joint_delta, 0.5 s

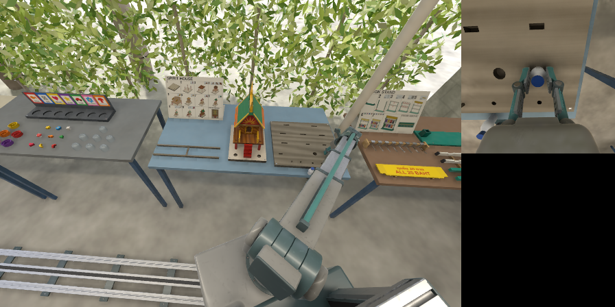R joints 61 77 156 156 10 -65 -41, 467 -681 21, 24 -10 -97, -40 -92 0, 29. Torso joints 707. Base. Camera 25 144 909, 58 -21 -79, -34 -94 0

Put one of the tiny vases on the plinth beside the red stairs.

R500515498498499485503496 B500500500
